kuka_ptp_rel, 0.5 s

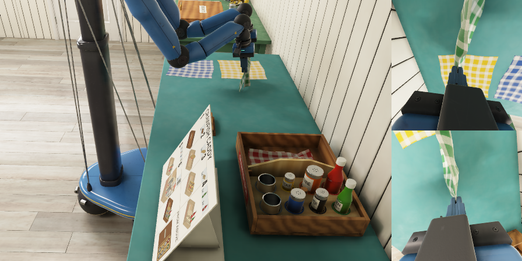R joints -24 25 91 -1 -105 -51, 566 -4 144, 18 6 -98, 95 -28 15, 2. L joints -6 25 90 -3 -103 -101, 617 173 146, 22 2 -98, -94 28 -20, 2. Torso joints 707. Base. Camera 235 -1467 799, 6 82 -57, 100 -5 4

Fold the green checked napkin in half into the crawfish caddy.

R: PTP_REL {A1 -8.84, A2 0.91, A3 2.20, A4 -4.04, A5 -0.51, A6 15.73}
R: GRIP(5.1)
L: PTP_REL {A1 7.19, A2 -1.14, A3 5.27, A4 3.60, A5 -0.09, A6 -13.85}
L: GRIP(5.1)
